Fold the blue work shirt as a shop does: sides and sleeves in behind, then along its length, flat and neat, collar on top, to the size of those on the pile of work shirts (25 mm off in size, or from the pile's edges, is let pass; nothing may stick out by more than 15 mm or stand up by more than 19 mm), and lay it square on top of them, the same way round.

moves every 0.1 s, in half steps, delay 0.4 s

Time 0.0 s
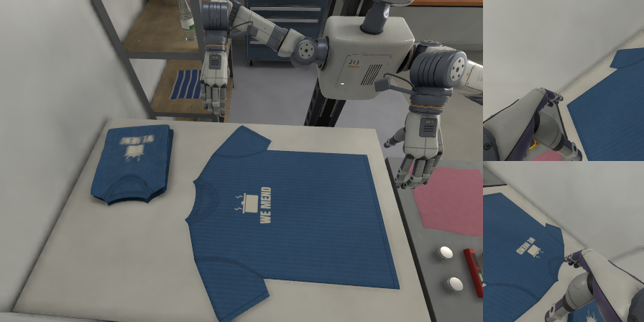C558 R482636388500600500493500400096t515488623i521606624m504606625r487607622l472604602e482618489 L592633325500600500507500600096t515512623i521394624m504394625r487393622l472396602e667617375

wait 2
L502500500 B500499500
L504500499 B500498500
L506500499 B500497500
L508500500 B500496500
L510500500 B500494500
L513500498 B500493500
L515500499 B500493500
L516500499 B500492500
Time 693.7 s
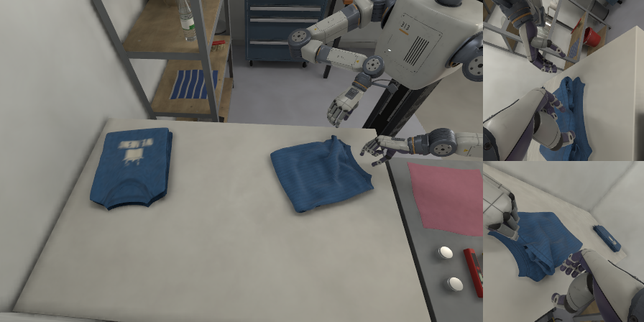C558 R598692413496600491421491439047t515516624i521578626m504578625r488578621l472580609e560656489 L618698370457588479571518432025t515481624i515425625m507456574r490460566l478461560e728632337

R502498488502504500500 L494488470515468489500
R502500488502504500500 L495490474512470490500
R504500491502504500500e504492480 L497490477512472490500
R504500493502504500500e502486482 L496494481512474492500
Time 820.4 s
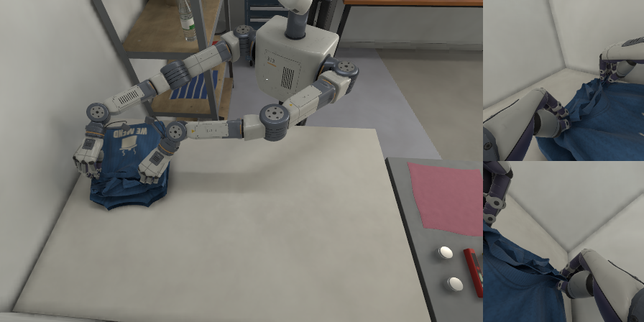C558 R362693352483589458498457410000t514539625i521552626m501550625r488547622l472550610e431657445 L407695353454589497541524588000t515460625i522448626m502447626r487453621l473451609e523656381

hold
hold
hold
hold
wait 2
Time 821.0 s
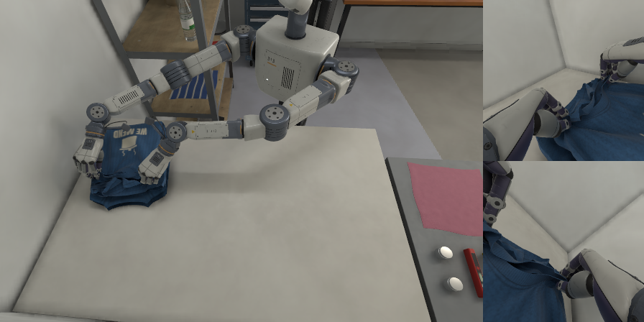C558 R362693352483589458498457410000t514539625i521552626m501550625r488547622l472550610e431657445 L407695352454589497541524588000t515460625i522448626m502447626r487453621l473451609e523656381

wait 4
R500498500e491514514 L500498500498500500500
R500496498498500500500e485522523 L500496500496500499500
R500498498e487520522 L500494502494500499500
R500496498496502499500e491518516 L502492502494500499500e502494498
R501492496496502501500e491516516 L502490500492500498500
R501490496494502501500 L504488499492500500500
R505496495494502501500 L506494501490502500500
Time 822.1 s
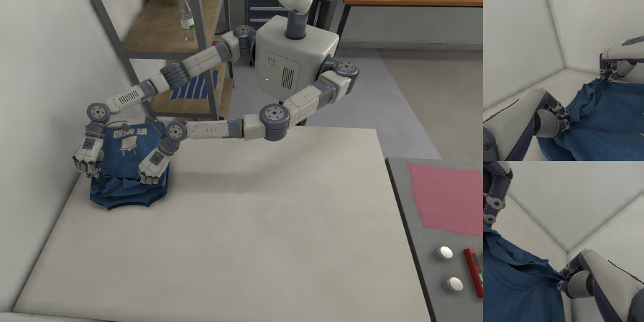C558 R362693352483589458498457410000t514539625i521552626m501550625r488547622l472550610e429659447 L407694352454589496541525588000t515460625i522448626m502447626r487453621l473451609e523656381

R504492489492502500500 L505490495488500500500
R504498489492502500500 L507494495488500498500
R507498487494502501500 L509496496490500498500
R507500487496502501500e502506502 L510498492e511508488
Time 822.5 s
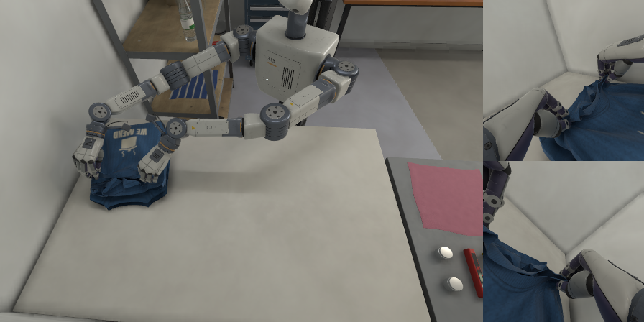C558 R363691351482587455497454411000t514539625i521552626m501550625r488547622l472550610e427662451 L408692352455589490541530586000t515460625i522448626m502447626r487453621l473451609e524655380

R509502484496502501500e503506496 L511500488e511514486
R508502481496502501500 L513502486500500500500
R508504483498502502500 L511500488
R507502487498502502500 L511502488
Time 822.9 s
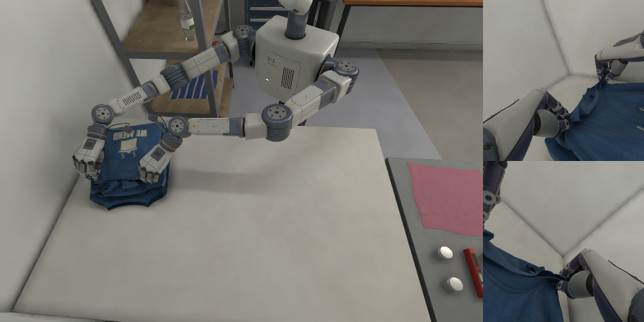C558 R364690349481585451496449414000t514539625i521552626m501550625r488547622l472550610e427665453 L410691351455588483542537583000t515460625i522448626m502447626r487453621l473451609e525654378

R506502489 L508502489
R504502491 L507502493
R504502491498502502500 L506502493
L503502495
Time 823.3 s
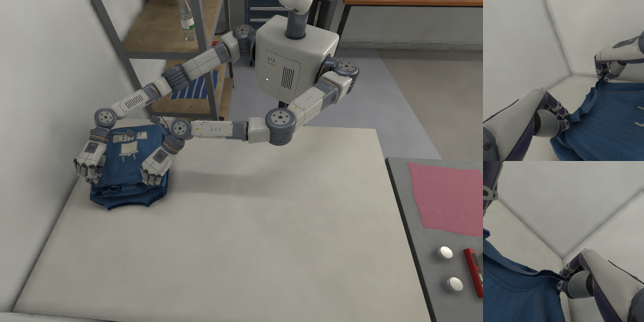C558 R366691345479583449495447415000t514539625i521552626m501550625r488547622l472550610e428666451 L412691348455588483542537583000t515460625i522448626m502447626r487453621l473451609e528656375

hold
hold
hold
R500502498 L502502498
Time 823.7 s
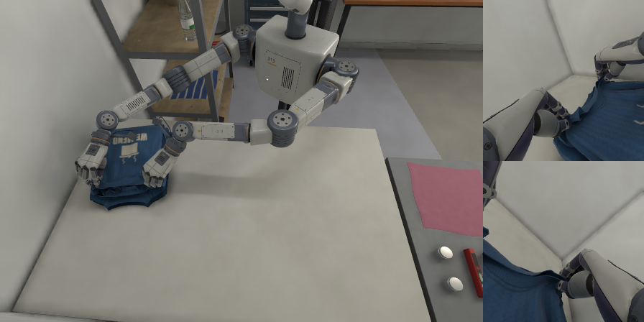C558 R367691343478583448495446416000t514539625i521552626m501550625r488547622l472550610e429667450 L413691347455588483542537583000t515460625i522448626m502447626r487453621l473451609e529656374

R500504498 L502504498
R503506496 L503506496502500500500
R503510495498500500500 L503508496
R503512495 L505510495502500500500
R503512495498502500500 L506510493504500501500
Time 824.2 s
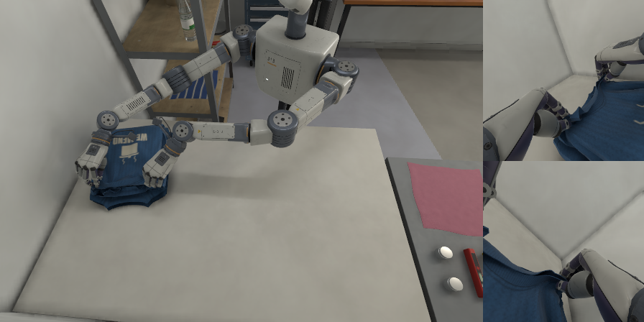C558 R366691343478583448495446416000t514539625i521552626m501550625r488547622l472550610e429667450 L414691347455588483542537583000t515460625i522448626m502447626r487453621l473451609e529656374

R503512495498502500500 L506510493
R503512495498500500500 L505510495502500500500
R503508495498500500500 L505508497
R503506496 L503504496502500500500
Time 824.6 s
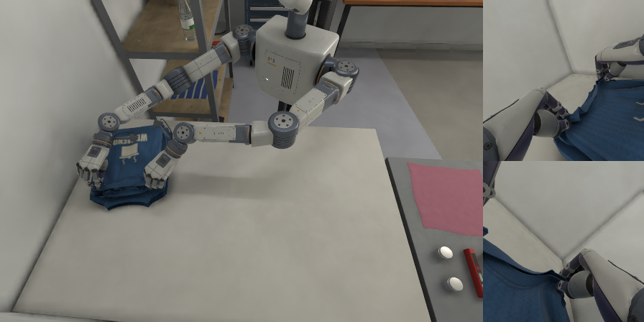C558 R367693342479582447495445416000t514539625i521552626m501550625r488547622l472550610e429668449 L414693346455588484542536584000t515460625i522448626m502447626r487453621l473451609e530657373

R500502498
L500502500
R500500498
hold
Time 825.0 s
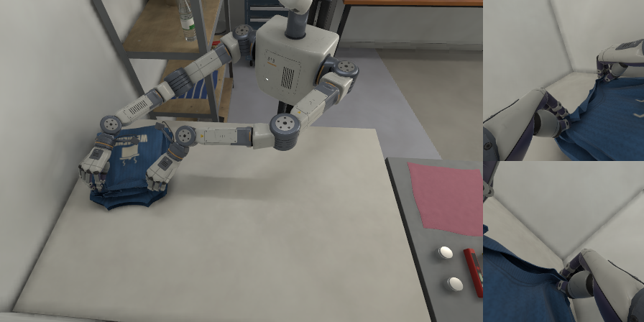C558 R368695341478582446494444417000t514539625i521552626m501550625r488547622l472550610e430669449 L415695345455588486541535584000t515460625i522448626m502447626r487453621l473451609e531659372

hold
hold
R500500500498500500500t506539479i497477489m503491495r500502500l500501500 Lt505461479i497522489m503510494r500498501l499498500
R498498500t503520491i499494497m503500498r499509501l499505500 L498498500t502481491i498504498m502500497r500491501l498492501
R496496499498500502500t501496498i499509499m501512500r500514500l499515500 L498498498498500500500t501505498i499491499m501489499r499484501l498484501
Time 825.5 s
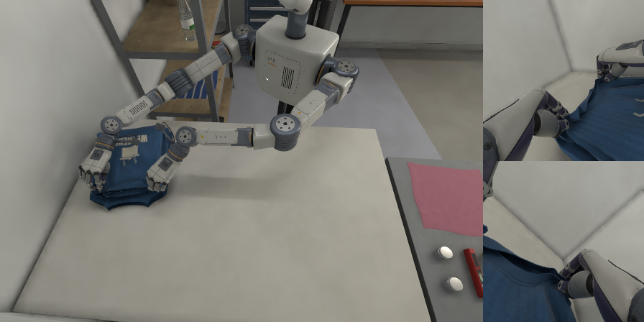C558 R368695341478582446494444417000t514539625i521552626m501550625r488547622l472550610e430669448 L415695345455588486541534584000t515460625i522448626m502447626r487453621l473451609e531659372

R498494498496502501500t500486499i499515499m501512499r500515500l500519500 L498496498t500515500i500486499m501487500r500484500l500484500
R498496498496502501500t501483500i500515499m501515500r501509499l501511500 L499496496498498500500t500518501i500486499m501487501r501491499
R496496497496502501500t500488501i500509500m501508500r500508500l501507500 L497496495t500512501i500491500m501494501r501493499l501494499
R499494496494502501500t500496500i500502500r500505500 L495498493496500499500t500504500i500498500l501496499
R499496496494502501500 L496498489
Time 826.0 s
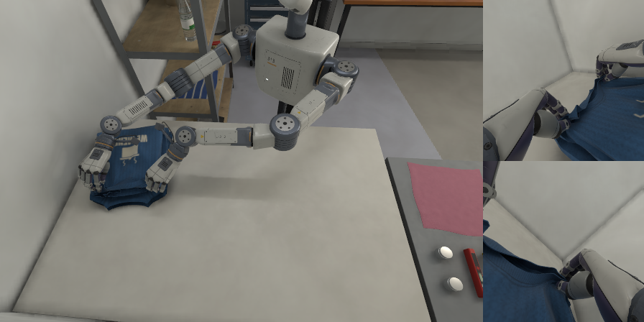C558 R367694341478581445494443418003t515540623i521557625m503558625r487558622l471560610e430670449 L415695345455588486541535584004t515460623i521442626m503440625r487441622l471439610e531658372

R499498494492502500500t500501500m500499500 L498498489496500501500t500499500
R500500490491504502500 L498498487494500501500
R502502488491504502500 L497500483492500498500
R502500488491506502500 L496502481492500498500
